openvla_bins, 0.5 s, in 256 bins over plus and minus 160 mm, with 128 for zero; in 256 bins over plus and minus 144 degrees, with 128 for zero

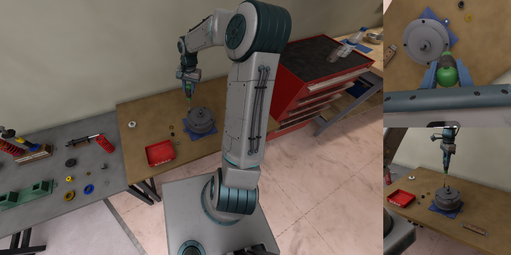R -16 -190 765, -2 59 80, -95 -27 18, 31. Base. Head -12 55. Camera 797, 0 -57 -82

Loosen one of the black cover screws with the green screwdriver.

129 128 128 129 96 81 50 128 128 128 128 128
